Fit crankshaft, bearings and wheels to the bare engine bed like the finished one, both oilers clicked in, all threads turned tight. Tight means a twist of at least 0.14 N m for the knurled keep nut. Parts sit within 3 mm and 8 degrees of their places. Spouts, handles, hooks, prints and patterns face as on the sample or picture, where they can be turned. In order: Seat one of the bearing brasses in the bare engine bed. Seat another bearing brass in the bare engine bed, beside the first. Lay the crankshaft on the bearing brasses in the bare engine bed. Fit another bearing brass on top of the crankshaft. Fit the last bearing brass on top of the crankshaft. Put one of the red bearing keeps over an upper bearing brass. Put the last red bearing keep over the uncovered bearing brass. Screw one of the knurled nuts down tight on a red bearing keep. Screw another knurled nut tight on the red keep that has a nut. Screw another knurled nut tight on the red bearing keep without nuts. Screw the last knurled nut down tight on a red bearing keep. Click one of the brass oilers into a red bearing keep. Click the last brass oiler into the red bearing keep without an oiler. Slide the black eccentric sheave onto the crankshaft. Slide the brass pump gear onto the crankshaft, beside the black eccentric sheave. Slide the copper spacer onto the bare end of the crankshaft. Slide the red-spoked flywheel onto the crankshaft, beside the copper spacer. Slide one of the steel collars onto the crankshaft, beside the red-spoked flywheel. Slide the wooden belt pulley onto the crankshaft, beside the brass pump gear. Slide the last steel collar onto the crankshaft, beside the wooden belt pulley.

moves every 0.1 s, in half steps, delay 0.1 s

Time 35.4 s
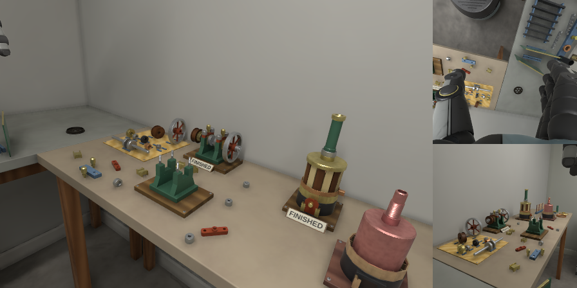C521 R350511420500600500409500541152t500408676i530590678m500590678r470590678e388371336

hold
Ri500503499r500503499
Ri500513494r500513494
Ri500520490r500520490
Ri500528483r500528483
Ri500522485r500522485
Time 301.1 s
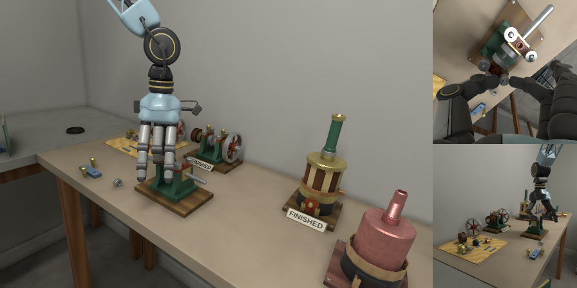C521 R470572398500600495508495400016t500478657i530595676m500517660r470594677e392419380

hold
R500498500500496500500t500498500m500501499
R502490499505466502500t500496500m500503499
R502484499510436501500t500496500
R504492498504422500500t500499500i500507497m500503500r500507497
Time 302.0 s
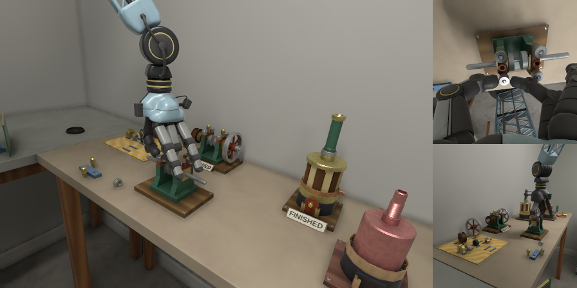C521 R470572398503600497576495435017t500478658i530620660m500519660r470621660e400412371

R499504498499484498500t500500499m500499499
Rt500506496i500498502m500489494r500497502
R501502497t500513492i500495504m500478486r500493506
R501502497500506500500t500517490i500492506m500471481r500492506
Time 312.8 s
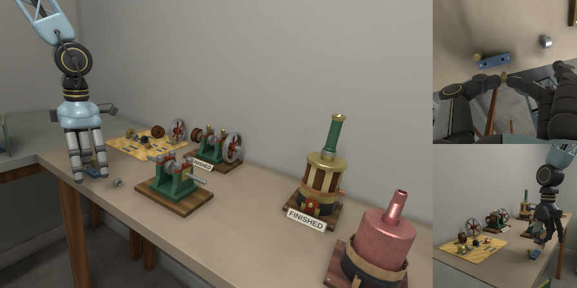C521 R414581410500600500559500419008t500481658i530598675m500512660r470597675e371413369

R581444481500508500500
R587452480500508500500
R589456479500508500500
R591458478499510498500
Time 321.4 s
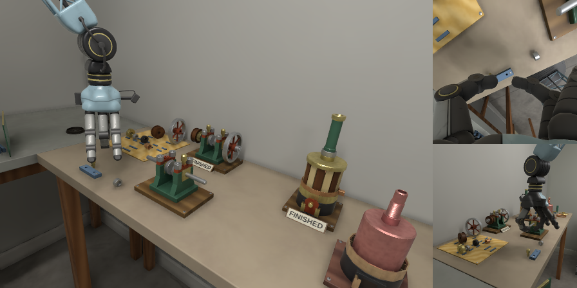C521 R422575422501600500537500407024t500475658i530625657m500523660r470625657e367416372

R454532520
R471530513
R488518507
R496506502
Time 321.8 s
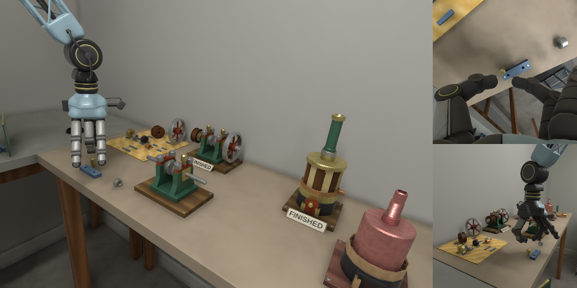C521 R411582426500600500536500407024t500475658i530625657m500523660r470625657e362421375

hold
hold
R500512500
R500524500
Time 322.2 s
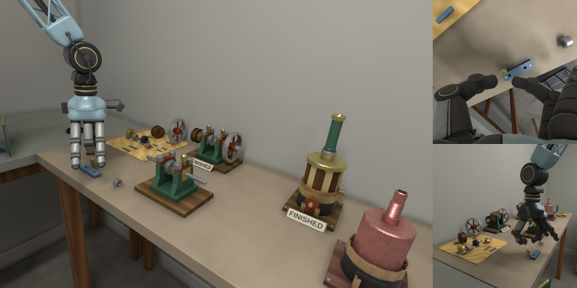C521 R411583427500600500536500407024t500475658i530625657m500523660r470625657e362421376

R500530500
R500528500498500501500t500502500m500498500
R500518500t500505500m500495500
R500510500
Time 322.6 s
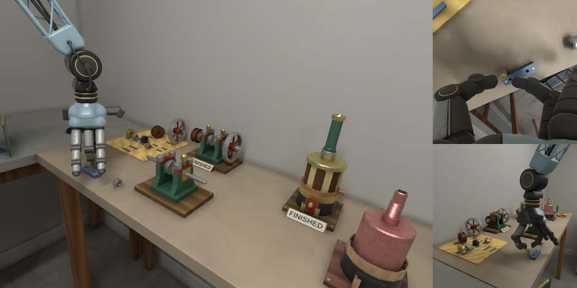C521 R411588427500600500536500407024t500475658i530625657m500523660r470625657e363425380

R500506500t500504500m500495500
R502504499t500503500m500495500
Rt500503500m500495500
Rt500503500m500495500
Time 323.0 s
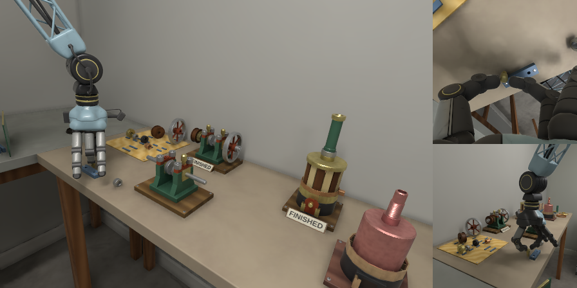C521 R411590427500600500536500407014t500479658i530625657m500517660r470625657e364426381

R499500498t500504500m500495500
Rt500501500m500499500
Rt500501499m500497498r500499501
Rt500502497i500496503m500494496r500494505
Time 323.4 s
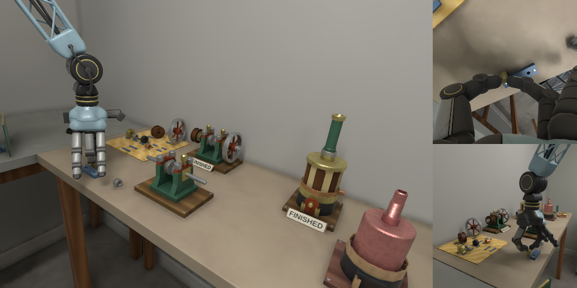C521 R411590427500600500536500407008t500482659i530625657m500513661r470625657e364426381

Rt500504497i500492507m500492495r500493506
Ri500492506r500493506
Rt500506497i500492506m500492496r500492506
Ri500492506r500492506
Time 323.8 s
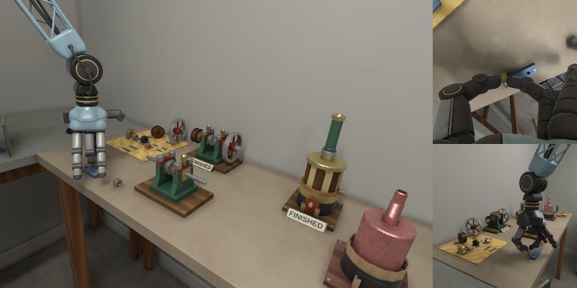C521 R411590427500600500536500407008t500481658i530618663m500513660r470619662e364426381

Ri500492505r500492506
Ri500492505r500492505
R500496500i500492505r500492505
R500494500i500492505r500495503
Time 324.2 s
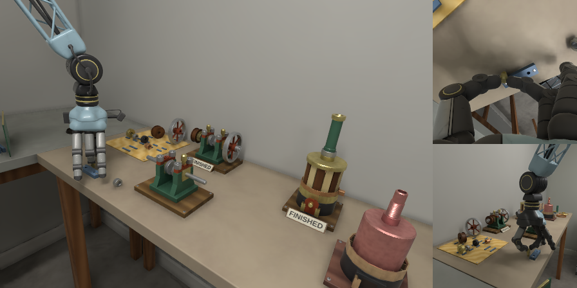C521 R411590427500600500536500407008t500481658i530609669m500513660r470611668e364426381

R500492500i500492504r500494503
R500488500
R500474500
R505458497i500496502r500496502e487480475
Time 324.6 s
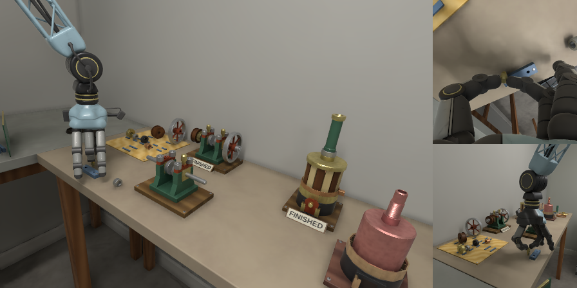C521 R411588427500600500536500407008t500481658i530599675m500513660r470601674e363425380

R525442491500496500500
R547434482500492500500
R569434476500490500500r500497501
R580440471500488500500
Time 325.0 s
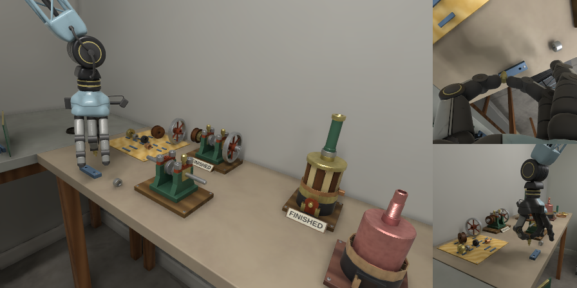C521 R414579425500600500538500408008t500481658i530595676m500513660r470598675e364418373

R583448469498486501500
R587452467499486503500
R589454468499486503500
R591458467500484500500
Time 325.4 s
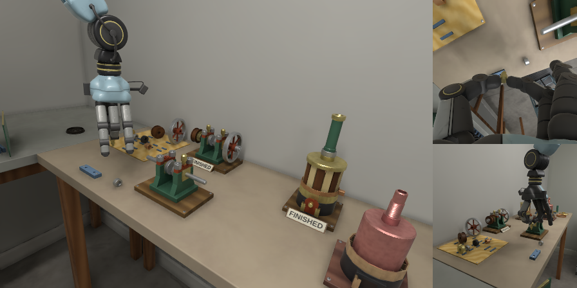C521 R433565418498600500548501412008t500481658i530595677m500513660r470595676e376411367

R591462467500484500500
R593466466498486501500
R596474464498488501500
R593482466500488500500
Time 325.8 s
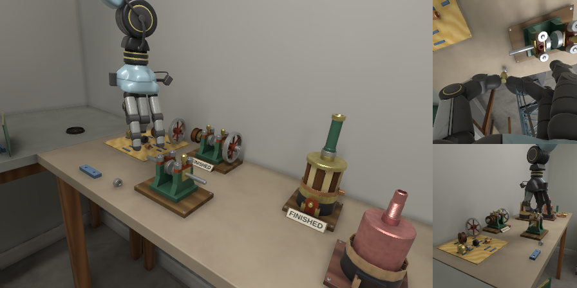C521 R453557411497600500558501418008t500481658i530595677m500513660r470595676e388407363

R583500469501488502500e549508510
R570516474500492500500e544516522
R543528483500494500500e534518525
R520530491e523514522
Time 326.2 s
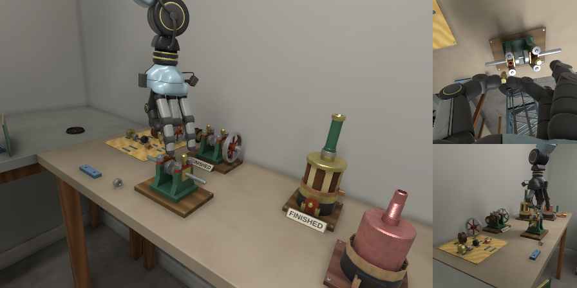C521 R471556404496600500564502423008t500481658i530595677m500513660r470595676e399408365

R505520497
R502508499
hold
hold
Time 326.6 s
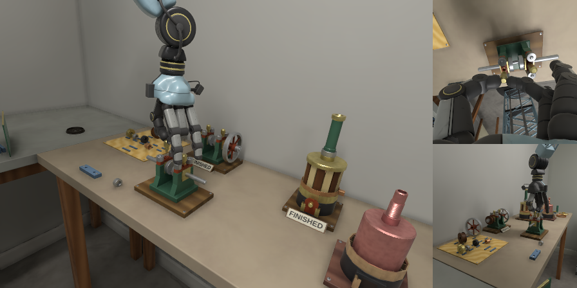C521 R474561403496600500565502424008t500481658i530595677m500513660r470595676e402410368

R498502501500502500500
R498506501499506498500
R498510501
R500512500
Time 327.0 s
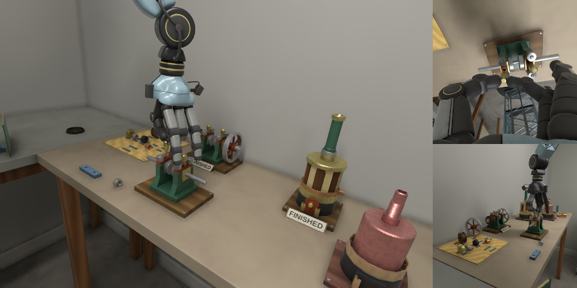C521 R473561403496600500564502424008t500481658i530595677m500513660r470595676e401410368

R501512497
R501510497
R500508500
R498508501
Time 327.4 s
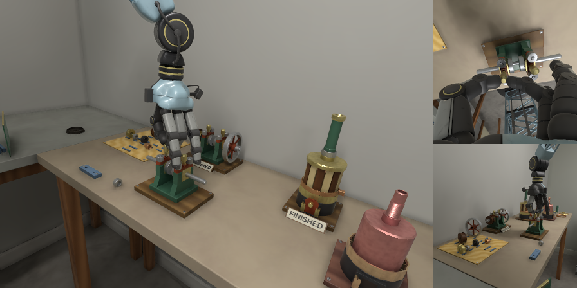C521 R473564403497600500563502423008t500481658i530595677m500513660r470595676e402411370

R500508500
R500506500
R500506500
R500506500
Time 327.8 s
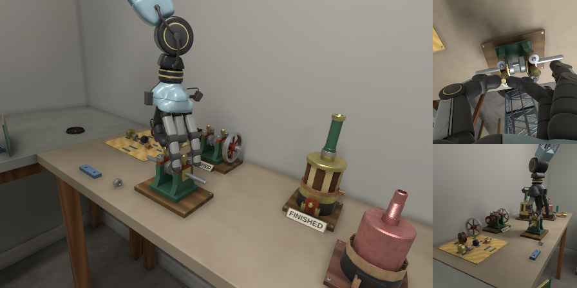C521 R473565403497600500563502423008t500481658i530595677m500513660r470595676e403412371

R500500500
hold
hold
hold
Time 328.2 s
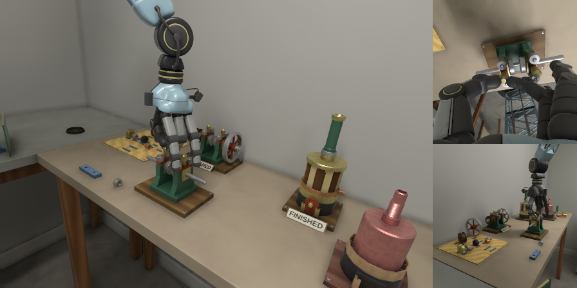C521 R473566403497600500563502423008t500481658i530595677m500513660r470595676e403412371

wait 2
R500504500
R500508500t500510494i500504498m500485492r500504498
R500512500t500516490i500506497m500476485r500505498
R500516500t500519488i500503498m500471480r500502499
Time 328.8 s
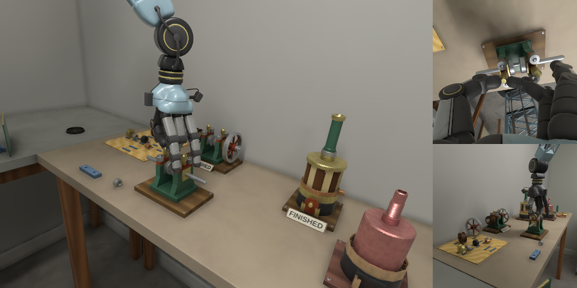C521 R473566403497600500563502423008t500481658i530596676m500513660r470597675e403412371

Ri500499500r500499500
Ri500497501r500497501
Ri500497501r500497501
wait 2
R500508500
R500504500
R500500500
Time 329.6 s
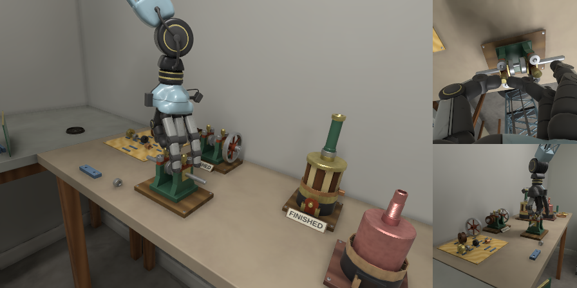C521 R473566403497600500563502423008t500482658i530595676m500513660r470595676e403413371

R500496500
R500494500
hold
hold
R500500500
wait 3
Rt500517490m500474482
Rt500507496m500488494
Rt500499500m500499500
Rm500501500
Rt500499500
Rt500498500m500502500
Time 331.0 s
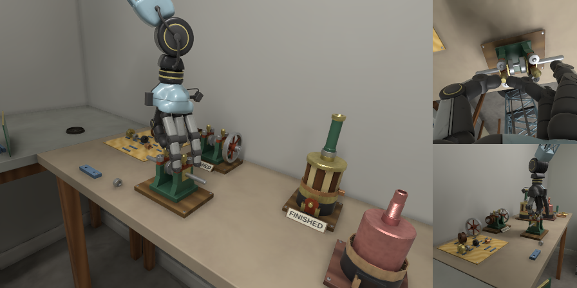C521 R473566403497600500563502423008t500481659i530595676m500513661r470595676e403412371

Rt500497500i500502499m500503500r500502499
Rt500498500i500507497m500504500r500507497
Rt500500499i500518490r500515492
Rt500501499i500520488m500501499r500517490
R500498500i500519488m500501499r500516489
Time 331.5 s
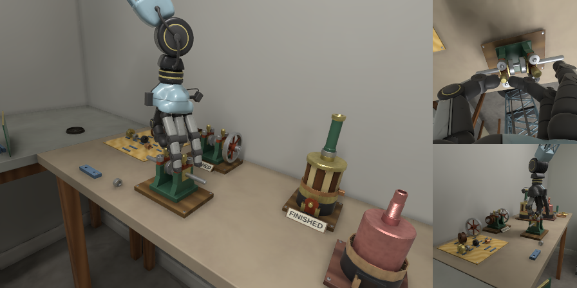C521 R473566403497600500563502423014t500479659i530603672m500517661r470602673e403412371

R500480500t500498500i500513491m500504500r500513491
R498458501t500499500i500508494m500501500r500510493
R486456528501488497500t500497500m500504500r500507495
R471470564503470494500t500494500m500506500r500503497
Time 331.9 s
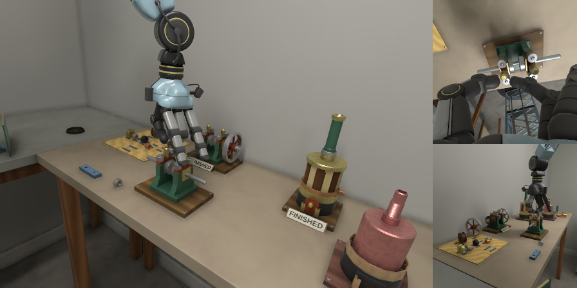C521 R473561403497600500563502422017t500479658i530623659m500519660r470621660e401410368

R460492590504454491500t500491501i500501499m500509500
R456508599505446488500t500490500m500510500r500502498
R452518601506440486500r500503497
R452524601507434483500r500503497
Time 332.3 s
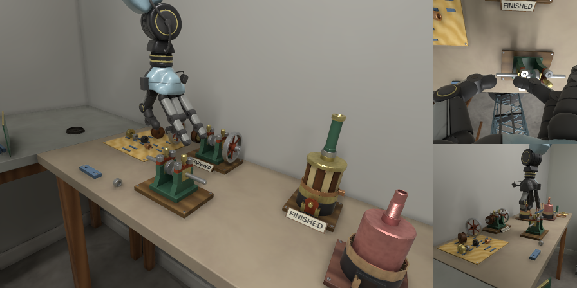C521 R467558417502600502581500441029t500473658i530624658m500526660r470620661e396410369

R452526601504430482500r500505496
R454528600503430480500r500503497
R454530600502428478500
R455532597499428478500r500505496
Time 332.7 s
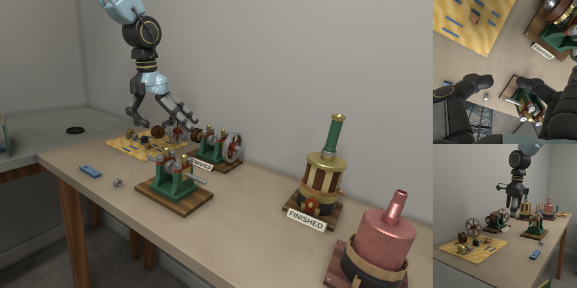C521 R456564442513599509599487493040t500467658i530624657m500531660r470621660e391415375

R455534597497430477500r500505496
R455538597496432475500
R456540596496436475500
R457542593494442476500
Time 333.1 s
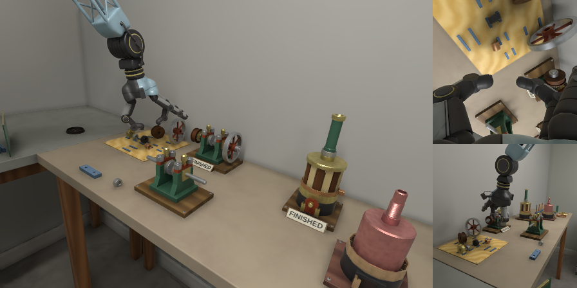C521 R447571463524596515585472544041t500467658i530624657m500531660r470624658e385424384

R461544584493450479500
R465544574495460482500
R477540554497470486500
R487536534497480490500
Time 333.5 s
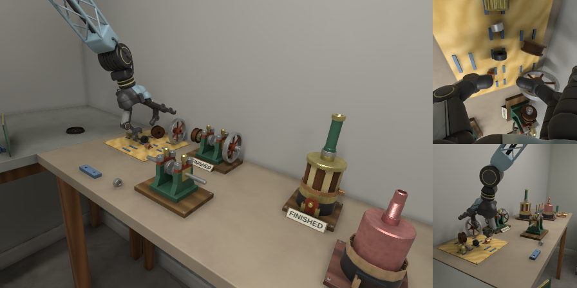C521 R438580482531593520558464573041t500467658i530624657m500531660r470625657e378436394

R495522516500490496500
hold
hold
hold
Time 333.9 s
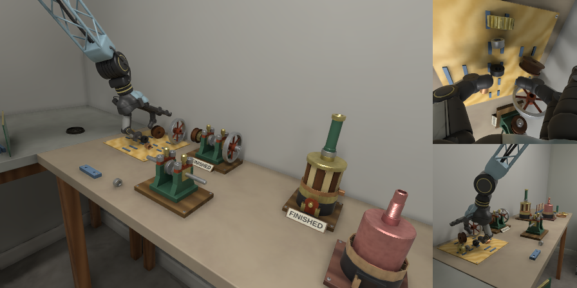C521 R436585487534592522549463579041t500467658i530624657m500531660r470625657e375441397

R500514500
R502526499
R502532499
R500528500t500502500m500498500
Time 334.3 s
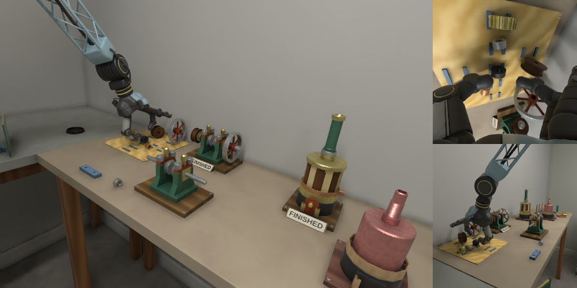C521 R436587487533592522549463579041t500467658i530624657m500531660r470625657e375443398

R499520498t500506500m500495500
R500512500m500495500
Rt500499500m500495500
R501502502t500498500m500495500
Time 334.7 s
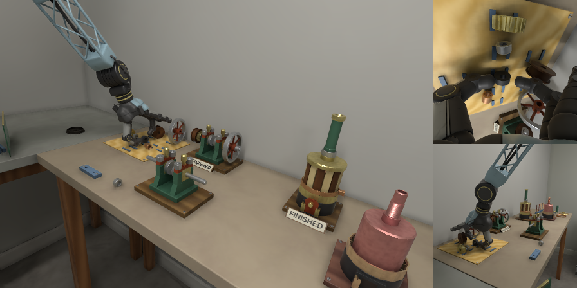C521 R436592487533592522549463579035t500470658i530624657m500528660r470625657e375446400

Rm500495500
Rm500495500
Rm500495500
Rm500495500
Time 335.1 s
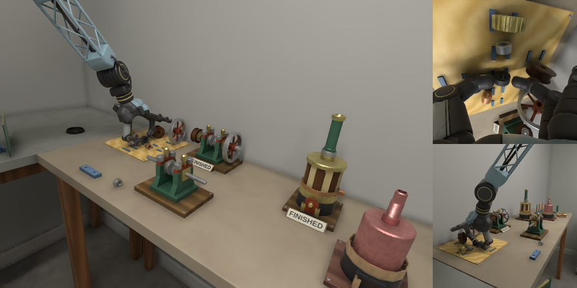C521 R437593487533592522549463579029t500469657i530624657m500522660r470625657e376446400

Rm500495500
Rm500498500
Rt500506499i500498501m500494497r500498502
Rt500510497i500495505m500489493r500494505
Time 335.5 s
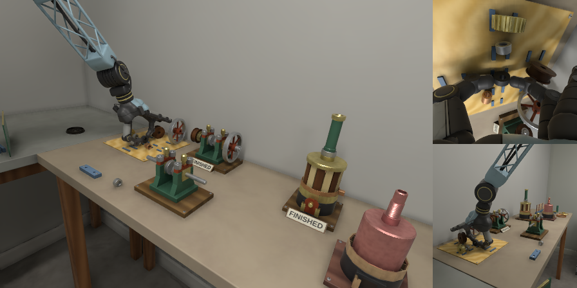C521 R437593487533592522549463579026t500469657i530624657m500518661r470625657e376446400

R500502500t500513495i500493506m500484490r500493506
Ri500492506m500484491r500493506
Rt500513495i500492506m500482491r500492506
Ri500492506r500492506
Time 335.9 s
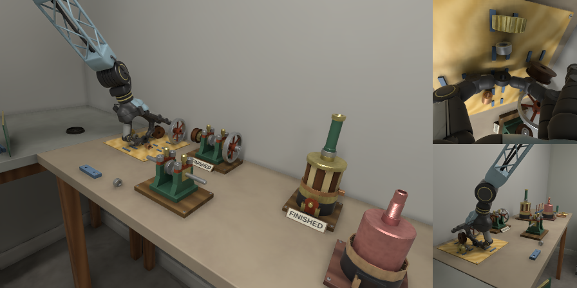C521 R436593487533592522549463579024t500470658i530619662m500518660r470619662e376446400

R500498500i500492505r500492506
R500496500i500492505r500492505
R500494500i500492505r500494504
R502488499497498499500i500492505r500497502
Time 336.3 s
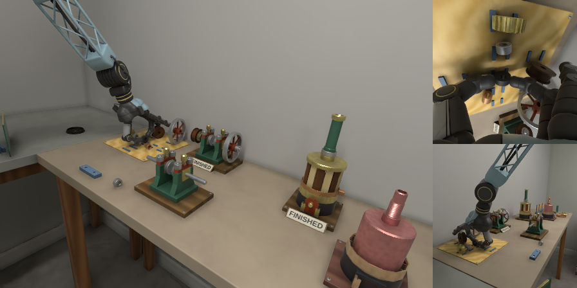C521 R436592487533592522549463579023t500471658i530607670m500518661r470609669e376446400

R502474492493488499500i500492504r500497502
R503462480488472499500i500495502r500498501
R507456453478448501500
R510460433469428501500i500496501
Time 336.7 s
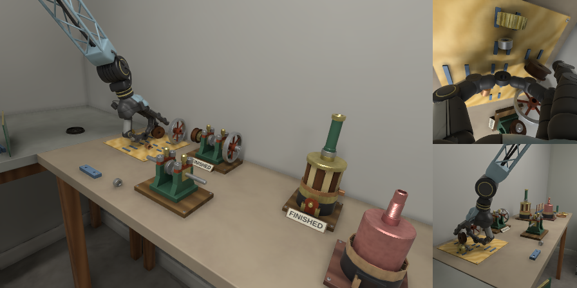C521 R436588485532592521540466585023t500471658i530598675m500518661r470604672e379441397

R511468433468420504500r500498501
R510476438471422504500e602452457
R509480445473424505500
R506484447477428508500r500498501
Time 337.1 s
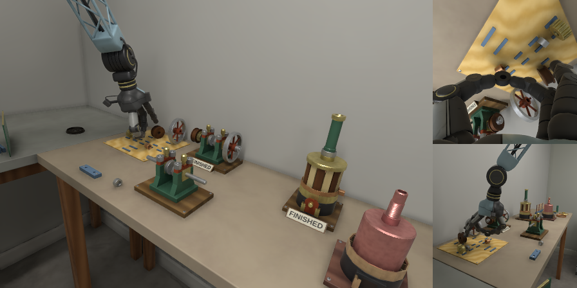C521 R438581471521597515488487598023t500471658i530594676m500518661r470603673e399427388

R509486450480430509500
R510488451482430509500
R507490453485430510500r500498501
R508492452486430512500
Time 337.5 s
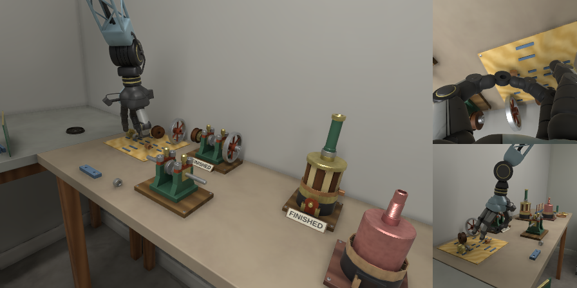C521 R439578461511599509444499583023t500471658i530594676m500518661r470601674e418422379

R509492454489432513500
R509492454491432514500
R508494452491430514500
R510494451494428514500
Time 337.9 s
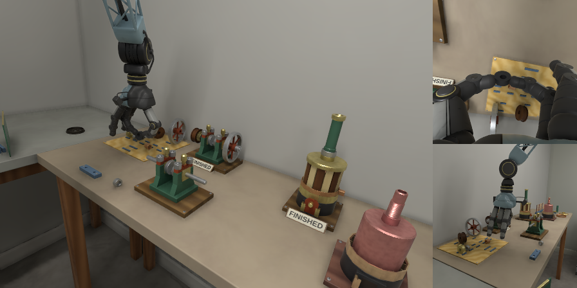C521 R440576451500600503410499544023t500471658i530594676m500518661r470600675e435421371

R510494451496428518500
R511494449497428520500
R514496445500428521500
R513498441502428521500
